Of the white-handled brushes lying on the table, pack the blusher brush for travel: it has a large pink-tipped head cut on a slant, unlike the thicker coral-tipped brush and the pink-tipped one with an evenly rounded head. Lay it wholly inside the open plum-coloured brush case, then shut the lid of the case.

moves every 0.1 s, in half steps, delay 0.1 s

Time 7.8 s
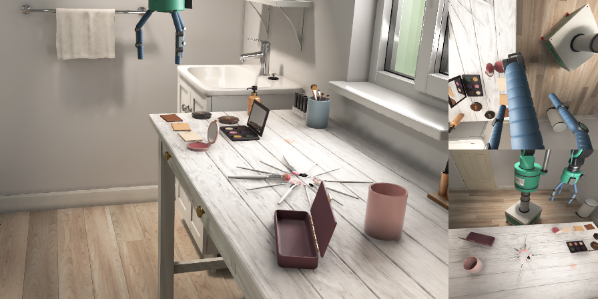C517 R461564651500600500451500413128e370414601

hold
R505500496500502500500
R512502488500506500491
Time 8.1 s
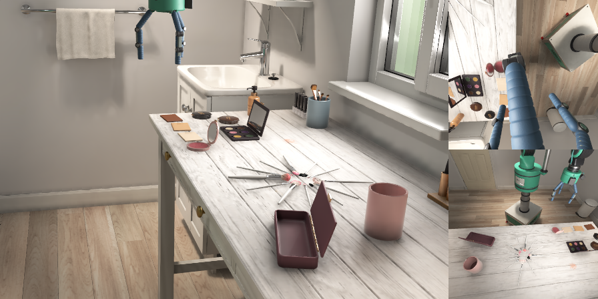C517 R461564651500600500450500413128e370414601

R528508473500514500500
R543514458500522500489
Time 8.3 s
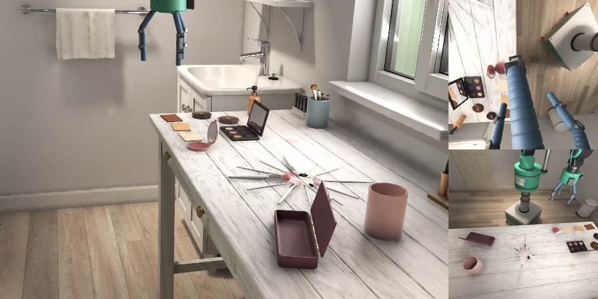C517 R462564650500600500449500414120e371414601

R557520444500530500500
R568522435500534500490
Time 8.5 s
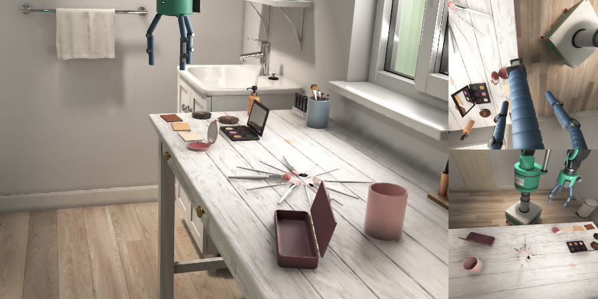C517 R468566644500600500440500420109e374416600

R574524428499538498500
R576526427499540498489
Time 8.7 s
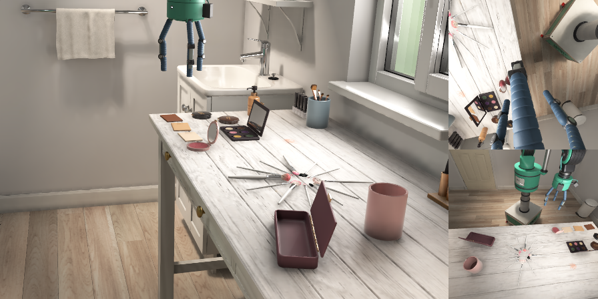C517 R476569636499600500429500430100e380418598

R574528428499540498500
R574528428499540498491
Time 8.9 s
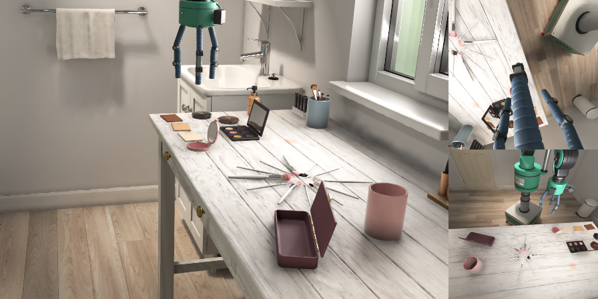C517 R482571630499600500421500438091e386422595

R574530428499538498500
R575530430499536498491
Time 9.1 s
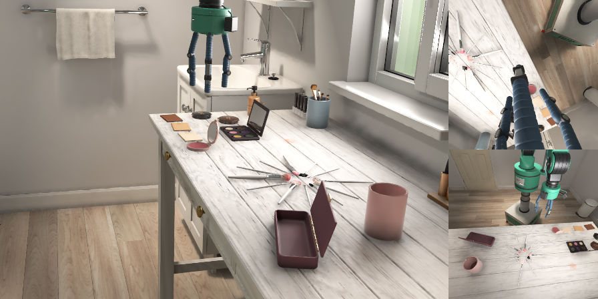C517 R491574622499600501413499451083e392426592

R575534430497534499500
R573536431497530497491
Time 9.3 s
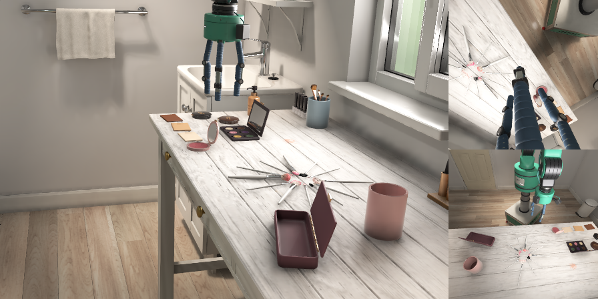C517 R501578613499600501405499467074e398430589

R573538431498528496500
R573538431499530498491
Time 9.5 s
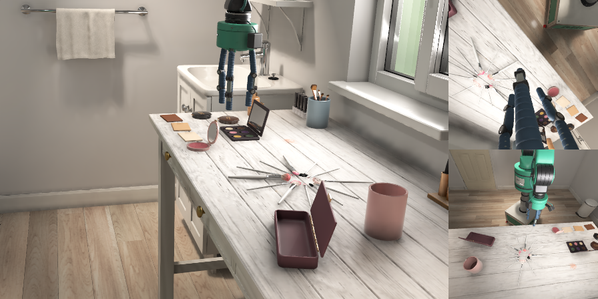C517 R509583605499600500402499478065e405436586

R571540431499532498500
R571542431498532496491
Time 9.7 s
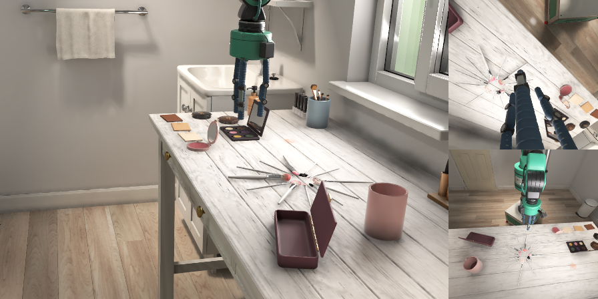C517 R518587597499600501400499490057e411442583

R568546435498532496500
R567554437499532498495
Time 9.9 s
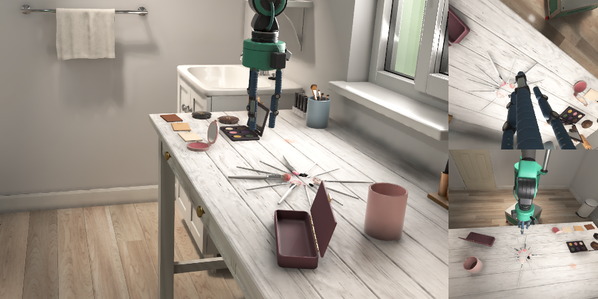C517 R525592590499600500400499503048e417448580

R558562446499532498500
R549568456498532496497
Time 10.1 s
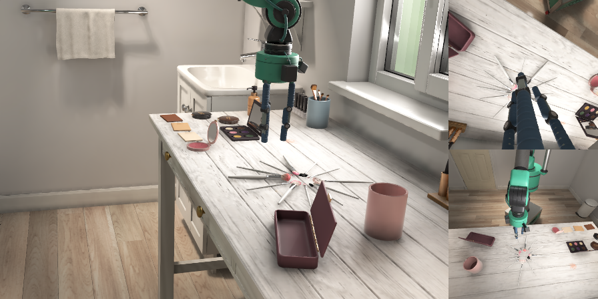C517 R531596585499600501401499512044e423456576

R536568468498528496500
R529568475499526498500
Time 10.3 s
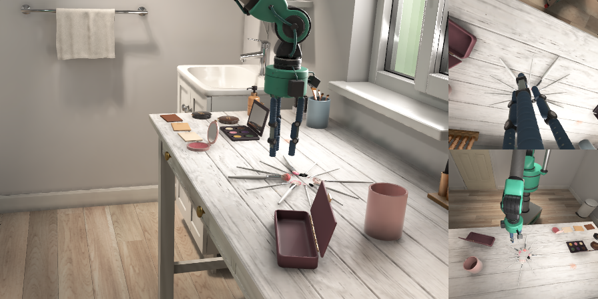C517 R537606579499600501404499527041e428464574

R519556483499520498500
R511540491498514496500
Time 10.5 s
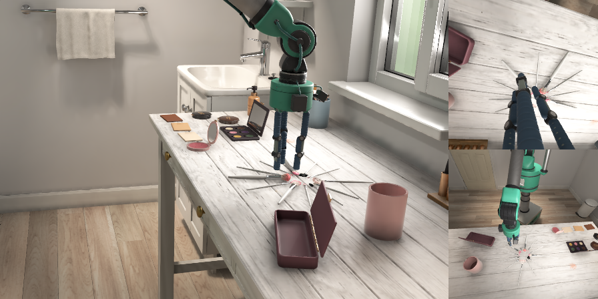C517 R540611577499600501406499534041e431471572

R505518496
R500506500499502498500
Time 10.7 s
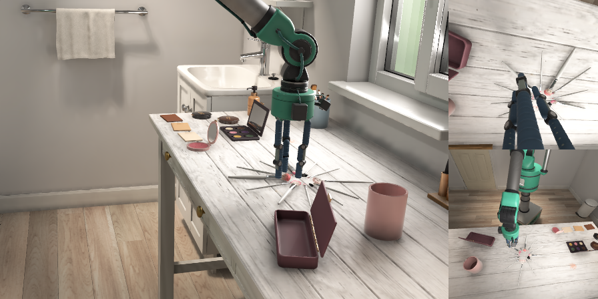C517 R541616576499600500408499539041e433475572

hold
hold
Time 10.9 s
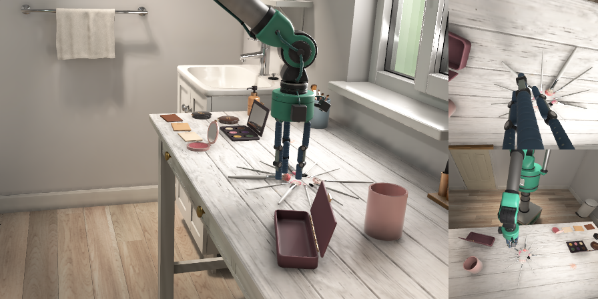C517 R541617575500600500408500540041e433475572

R500500500
R500508500
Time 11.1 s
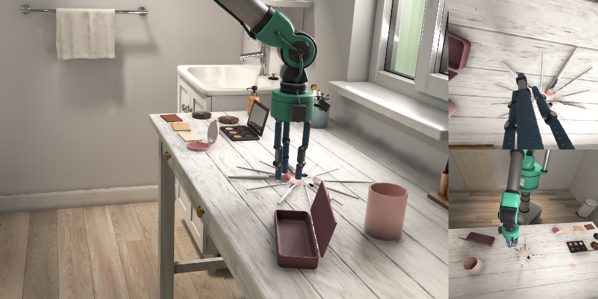C517 R541617576500600500408500540041e433475572

R500518500
R500528500
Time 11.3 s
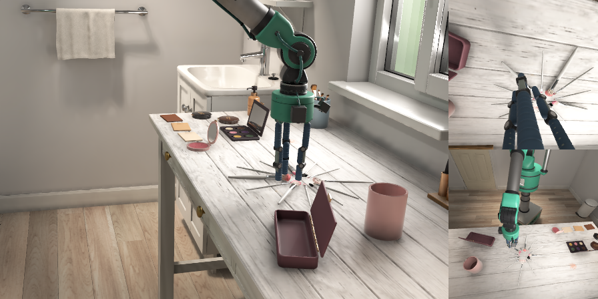C517 R541618576500600500408500540041e433475572

R500534500
R499534498
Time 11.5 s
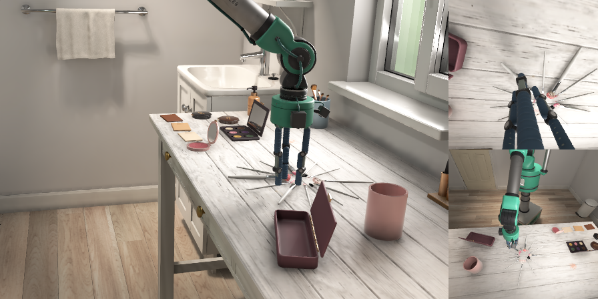C517 R541622576500600500408500540041e434477572

R500528500
R500522500
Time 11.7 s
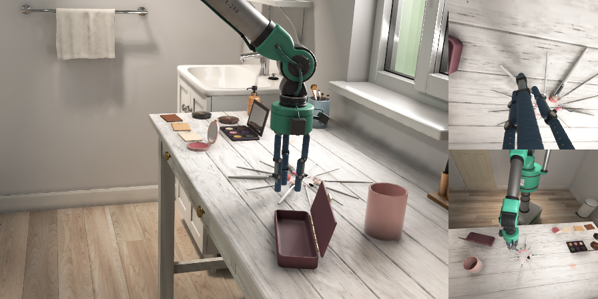C517 R541626575500600500408500540041e435480572

R500518500
R500510500
